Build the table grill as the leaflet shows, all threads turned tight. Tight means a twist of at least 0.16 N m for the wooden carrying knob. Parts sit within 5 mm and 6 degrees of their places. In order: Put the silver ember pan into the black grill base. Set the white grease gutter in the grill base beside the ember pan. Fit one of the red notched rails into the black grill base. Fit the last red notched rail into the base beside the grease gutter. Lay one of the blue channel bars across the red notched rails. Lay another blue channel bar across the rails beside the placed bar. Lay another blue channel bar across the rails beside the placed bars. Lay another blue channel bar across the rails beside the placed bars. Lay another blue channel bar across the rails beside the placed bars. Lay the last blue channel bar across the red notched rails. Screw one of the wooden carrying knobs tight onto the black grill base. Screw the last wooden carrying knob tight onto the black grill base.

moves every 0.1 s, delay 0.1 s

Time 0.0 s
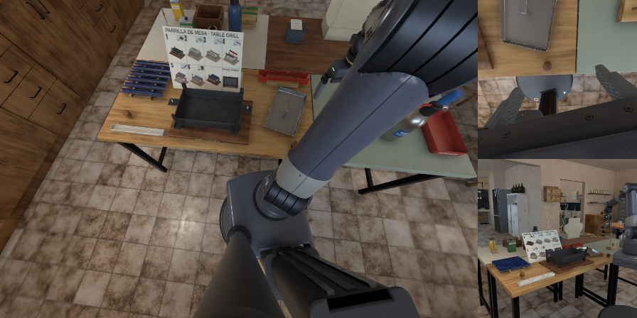C568 R586616357500600499599500514110e546523290 E492568

hold
E500490
E500468
E500444
E500435
E500448
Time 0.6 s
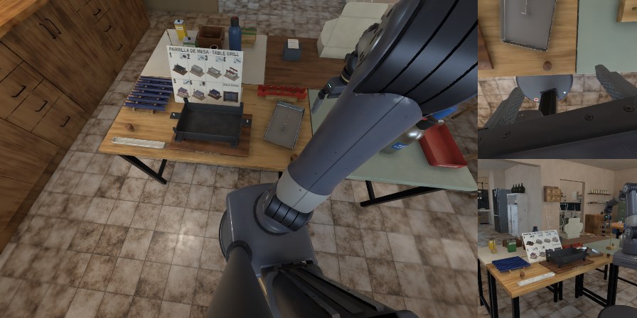C562 R586618355500600499599500513110e546525288 E492562

hold
hold
hold
hold
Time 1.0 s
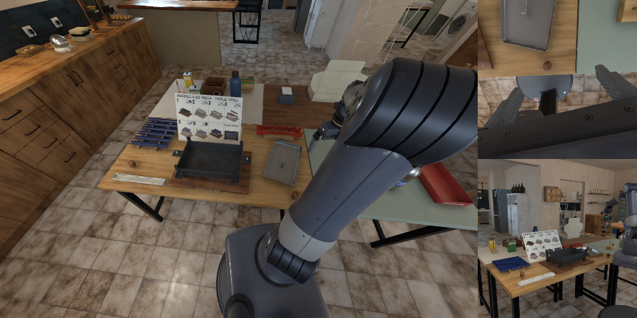C552 R586621352500600499599500513110e546528286 E492552

hold
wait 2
B504503496
B515509485
R499500501 B528516473
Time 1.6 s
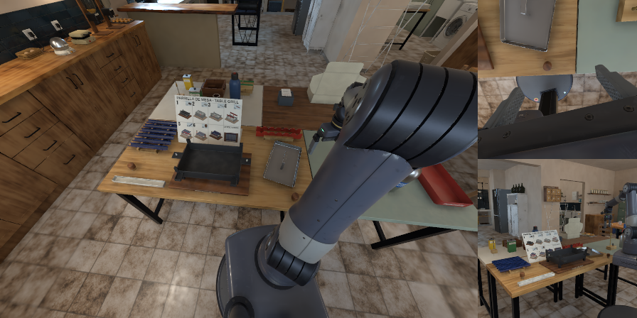C552 R586621352500600499599500513110e546528286 E492552

B539523462
B547527455
B550528451
B548527453
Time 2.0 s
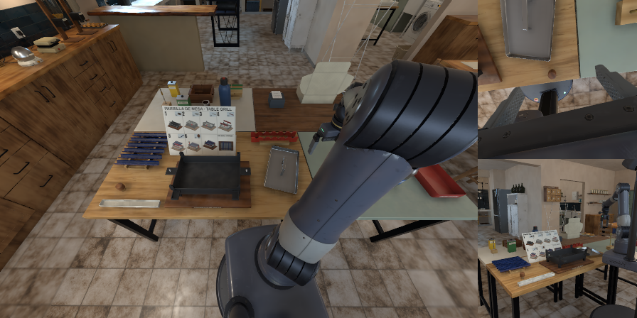C552 R586621352500600499599500513110e548528284 E492552

B542524458
B534520467
B523514477
B509505491
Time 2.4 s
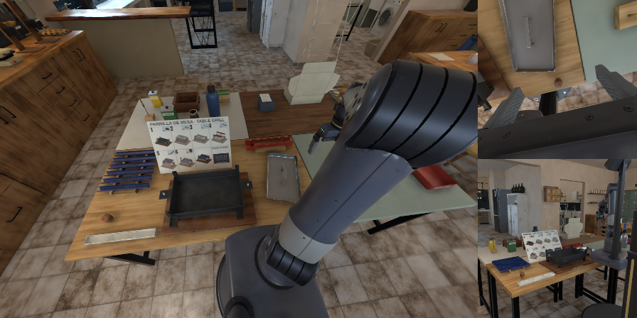C552 R587621352500600499599500513110e547528284 E492552

hold
hold
hold
hold
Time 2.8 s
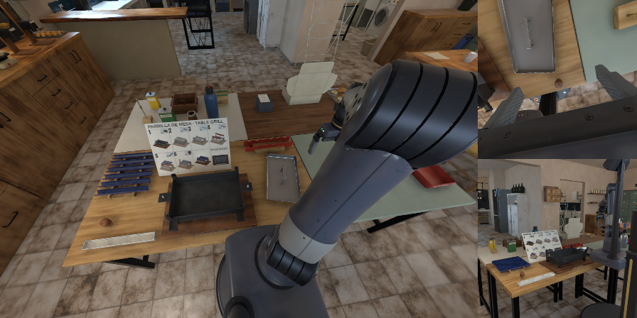C552 R586621352500600499599500513110e546528286 E492552

hold
hold
R497507502500501500496
R493516505500502500486
R489526509500504500500
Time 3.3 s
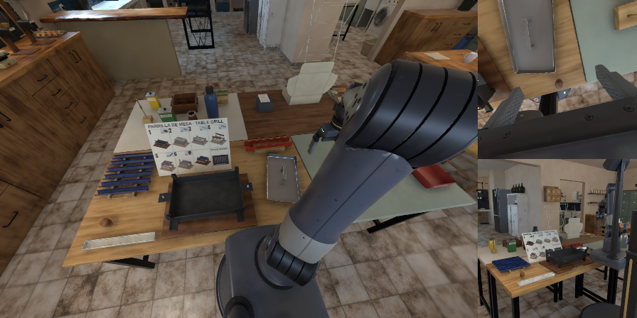C552 R586622352500600499599500513110e546528286 E492552

R486532512500506500484
R483538514500506500500
R482541515501506500487
R482542515501506500500
